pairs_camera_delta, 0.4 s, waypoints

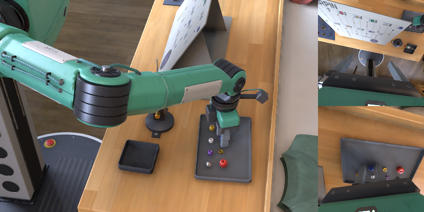R 168 82 1394, 4 72 70, 18 68 -71, 30. L -6 -390 1381, 3 72 70, -16 69 -70, 110. Camera 1901, -3 -72 -70

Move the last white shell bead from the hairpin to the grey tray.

R: position x=+0 y=-6 z=-5 rotation rx=+0.0 ry=+0.0 rz=-0.1 | L: position x=+0 y=+0 z=+0 rotation rx=+0.0 ry=+0.1 rz=-0.1
